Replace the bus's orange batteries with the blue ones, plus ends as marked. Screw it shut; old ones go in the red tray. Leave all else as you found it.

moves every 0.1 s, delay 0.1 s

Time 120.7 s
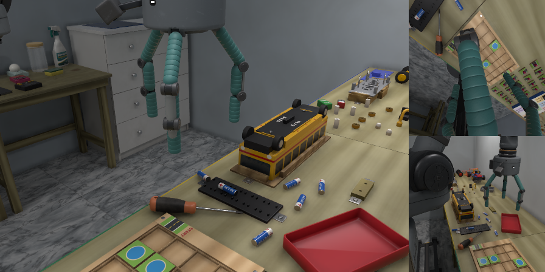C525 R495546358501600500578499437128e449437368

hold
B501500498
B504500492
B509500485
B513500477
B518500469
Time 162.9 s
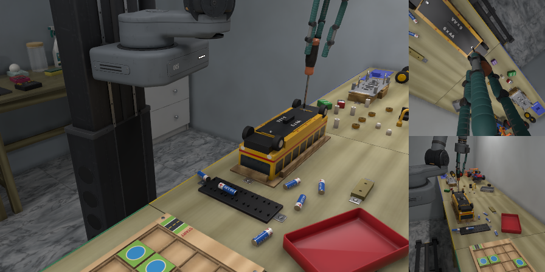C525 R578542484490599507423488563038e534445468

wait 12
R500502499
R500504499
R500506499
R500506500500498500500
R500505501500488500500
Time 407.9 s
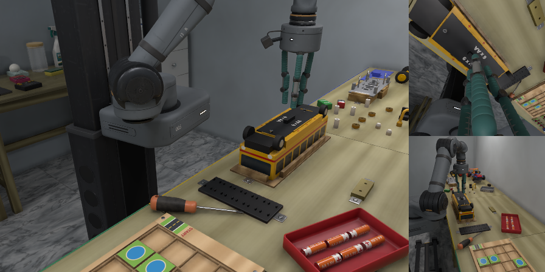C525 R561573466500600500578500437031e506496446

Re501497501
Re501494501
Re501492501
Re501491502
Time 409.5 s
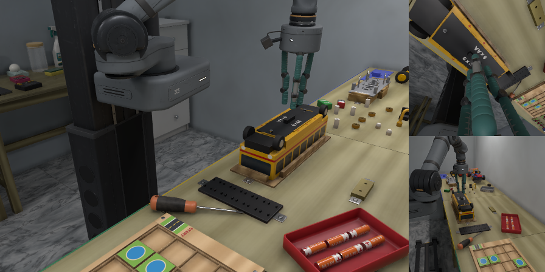C525 R561574466500600500578500437031e509480449

Re503490502
Re503491502
Re503491502
Re503491502
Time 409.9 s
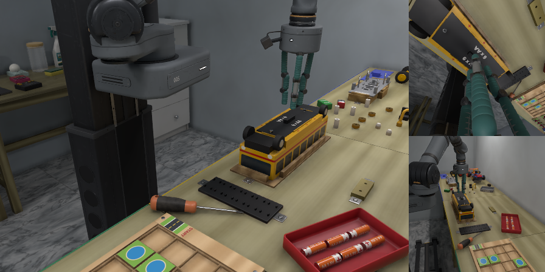C525 R561574466500600500578500437031e510476449

R500499500e503492502
Re502494501
hold
hold
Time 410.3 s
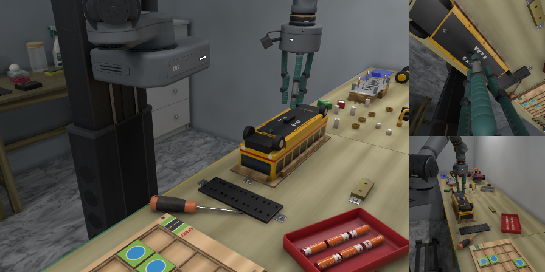C525 R561574466500600500578500437031e512473450

hold
hold
hold
R499495499500502501500
R498490498501504503500e504492496
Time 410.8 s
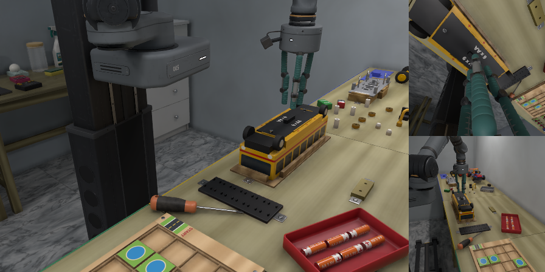C525 R561573466500600500577500436031e512472450

R492488493503510507500e510490490
R487489489505514511500
R490493491504511509500e510493487
Re511487494
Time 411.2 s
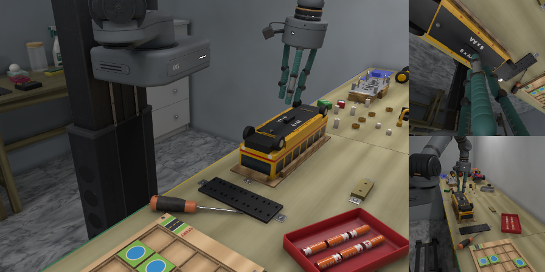C525 R557568463488599506565512425031e515469445

Re512484499
Re510484500
Re508486500
Re509487501
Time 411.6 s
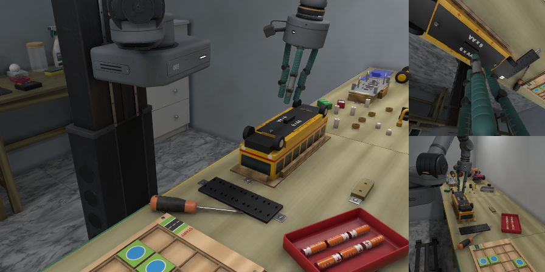C525 R557568463488599506565513425031e519464444

R500499500e511487502
hold
R500500500
hold
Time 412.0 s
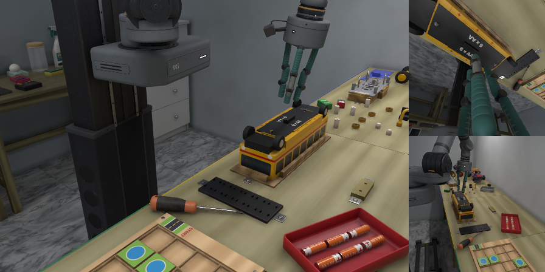C525 R557568463488599506565513425031e522459445

hold
hold
R492500492503508505516
R476500479509521513500e525478481
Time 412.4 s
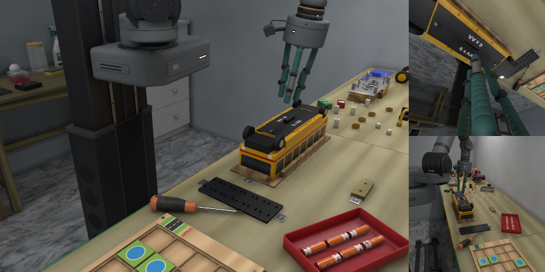C525 R556568462485599508562515423032e522459444

R463501469515531516500e519481462
R452503465521538518500
R450504462523538513500
R451504462521534506500
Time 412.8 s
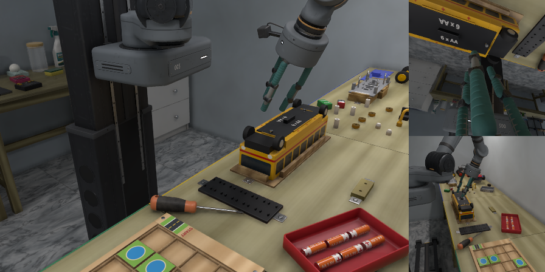C525 R539570448478588543515547413047e524456422

R453505465520533502500
R457507467519533499500
R459508468517532496500
R459508469515531494500
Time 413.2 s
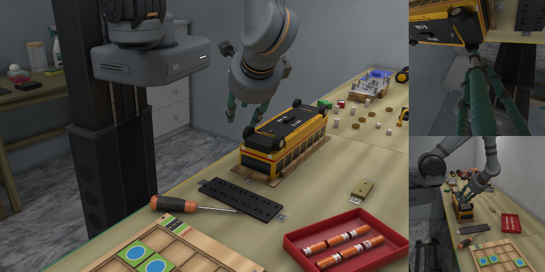C525 R520573433507571571477570432047e503464392

R461508471513530493500
R464509474511530492500
R466510476509529491500
R467510477507528490500
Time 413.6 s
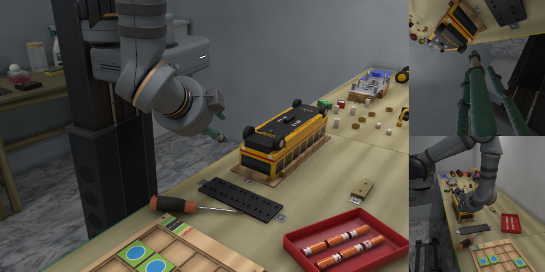C525 R503577421548554569462584461047e468478371

R469510478506527490500
R471511480505527491500
R473513481503527491500e414538499
R475514482502527491500e414542507
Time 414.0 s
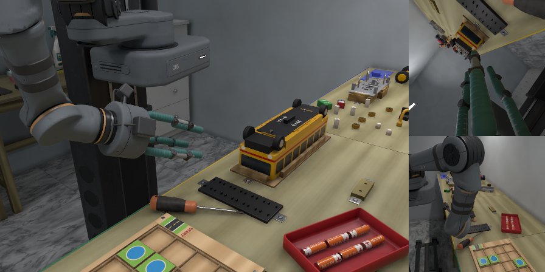C525 R492581413576541550463591481047e440491367

R477516483502527491500e416546520
R479518485501528492500
R482519488500526493500e432547544
R486519491499523494500e445545548
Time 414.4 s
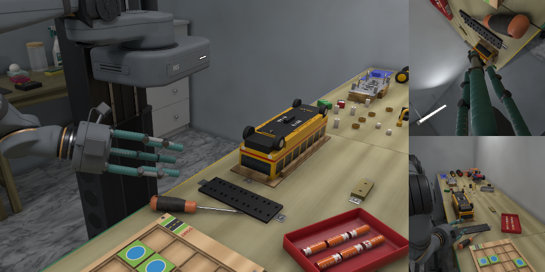C525 R482588407595528515472596497047e404511375

R492517493499518495500e461535545
R495512496500512497500e477523532
R498507498500507499500
hold
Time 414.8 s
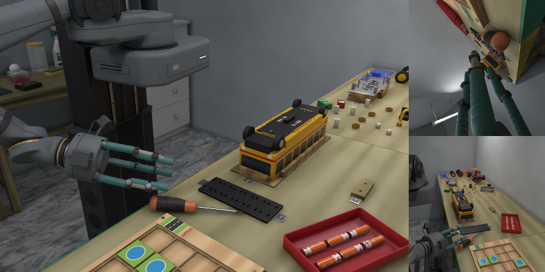C525 R478595404598520491480598502047e385528394

hold
R500501500
hold
R499502498
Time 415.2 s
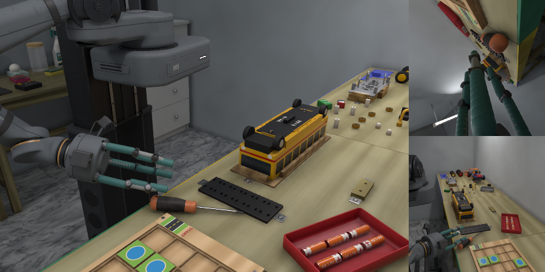C525 R478595404597521491479598502047e385528395

R499504496
R500509493
R500515491
R500518491500501500500
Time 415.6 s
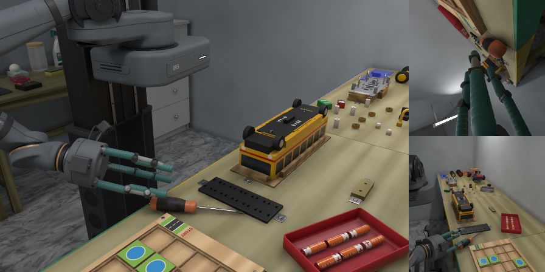C525 R478599402597521491479598502047e387531393

R500519495
R500518498
R500514500
R500510500501500501500
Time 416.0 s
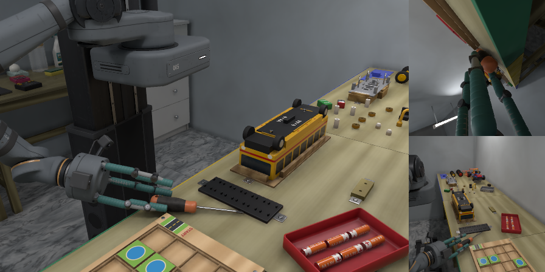C525 R478605400597520490480598502047e389536393

R502507500
hold
R502501501500499500460
R502500501500499500460
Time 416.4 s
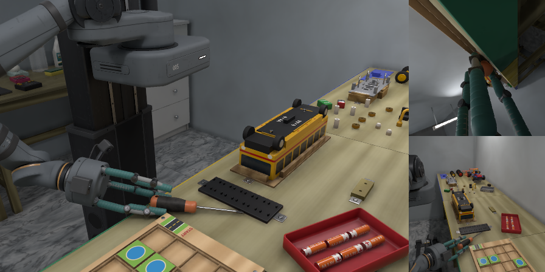C525 R477608400597521490479598503047e389538394

R502500501500500500460
R502500501500500500460
R502500500500500500460
hold
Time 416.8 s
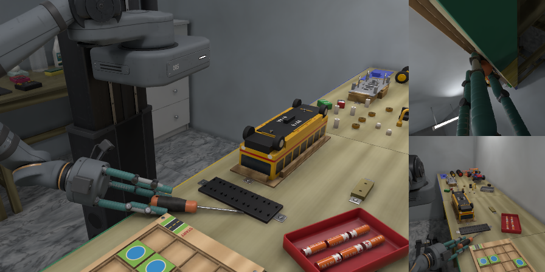C525 R478608400597521490479598502039e389538394

hold
hold
hold
hold
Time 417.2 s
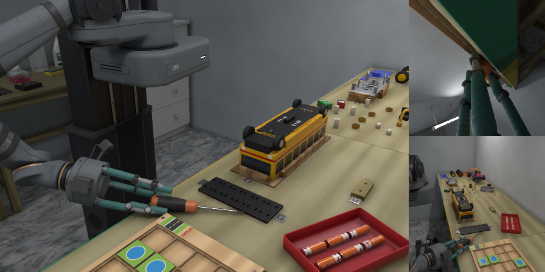C525 R478608400597521489479598502038e389538394

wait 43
R501499500
R501497500
R501493500
R501485499
R501477499500499499500
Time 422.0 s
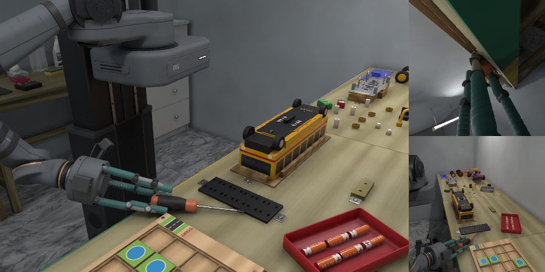C525 R478606400597521490479598503038e389535393

R500467498499496500500
R501459495496492501500
R504456492492484503500
R508458489489476504500
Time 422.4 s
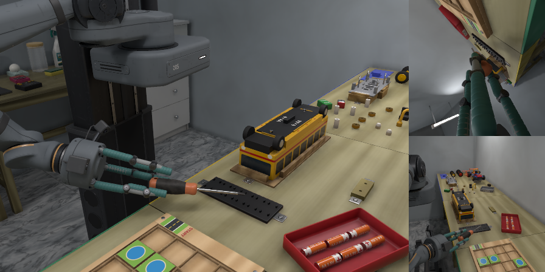C525 R478591399597524497476597497038e393515383

R514463488486468504500
R520467489483463504500
R526470492481460503500
R530471496481459502500
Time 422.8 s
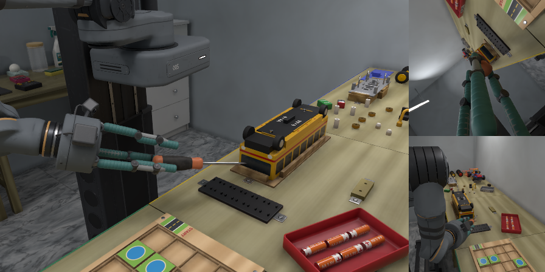C525 R484576394586536536477590464038e427488367

R534473502481460500500
R536474507481460499500
R539474512481460498500
R541475516481459496500
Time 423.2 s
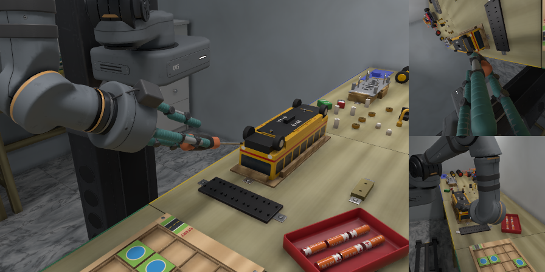C525 R499564395553553566508575434038e465468370

R542476522482460494500
R542476527483460493500e561471545
R541477532484460493500e552473551
R541477536484460491500
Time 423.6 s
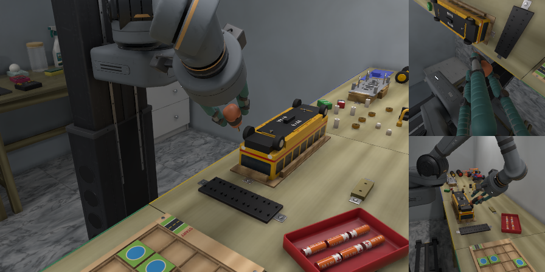C525 R517553405515570570554553435038e493455389

R541478539485461489500
R539479543486461489500
R536480546487462488500
R535481547488463487500
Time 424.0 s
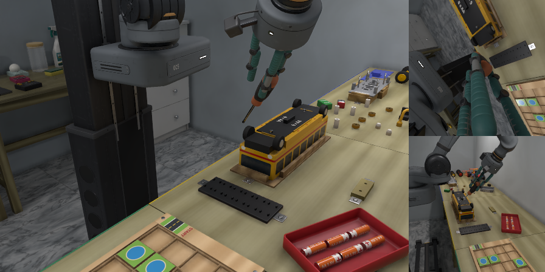C525 R533545420491583555587533464038e503447408

R534482549490463486500
R533483550491464486500
R532484552492465485500
R532485553493466484500
